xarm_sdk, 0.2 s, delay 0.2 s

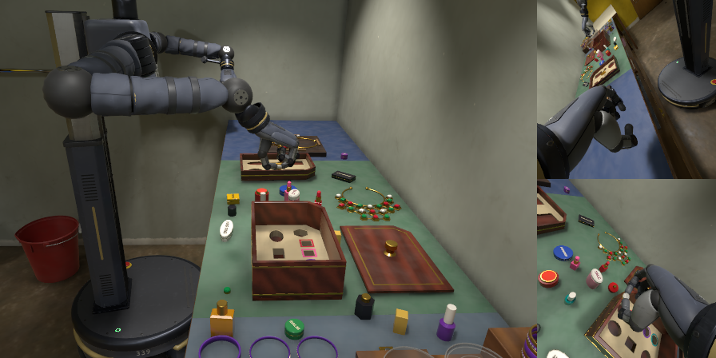R 401 -493 944, 4 0 -100, 100 6 4, 3, tips 18 34 106, 19 58 108, 6 45 63, -10 43 56, -22 42 51. L 406 393 938, -1 -5 -100, 10 99 -5, 16, tips 17 -25 106, 17 -69 107, 6 -43 74, -10 -40 66, -22 -39 60. Base. Camera 144 -1320 1290, 24 89 -39, 97 -26 2
right.set_servo_cartesian([400.9, -493.0, 943.5, 177.4, -0.1, 93.5])
right.set_gripper_position(24)
right.move_thumb(17.8, 33.7, 106.0)
right.move_index(18.9, 57.9, 107.9)
right.move_middle(6.3, 44.9, 63.0)
right.move_ring(-10.5, 43.3, 55.7)
right.move_little(-22.1, 42.1, 50.7)
left.set_servo_cartesian([406.0, 393.0, 938.0, -177.2, -0.1, 174.2])
left.set_gripper_position(142)
left.move_thumb(17.3, -25.0, 106.1)
left.move_index(17.1, -68.6, 107.4)
left.move_middle(6.2, -43.5, 74.5)
left.move_ring(-10.3, -40.5, 66.1)
left.move_little(-21.6, -38.7, 59.6)
base.move(0.0, 0.0, 0.0)

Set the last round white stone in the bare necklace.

right.set_servo_cartesian([451.1, -388.6, 934.3, 177.3, -0.5, 98.1])
right.set_gripper_position(0)
right.move_thumb(18.2, 35.5, 104.2)
right.move_index(19.7, 52.5, 105.2)
right.move_ring(-10.7, 43.6, 55.5)
right.move_little(-21.7, 42.1, 50.8)
left.set_servo_cartesian([406.1, 392.9, 937.9, -177.2, -0.1, 174.2])
left.set_gripper_position(143)
left.move_thumb(17.3, -24.8, 106.2)
left.move_index(17.0, -68.4, 107.4)
left.move_middle(6.1, -43.5, 74.1)
left.move_little(-21.3, -38.7, 59.7)
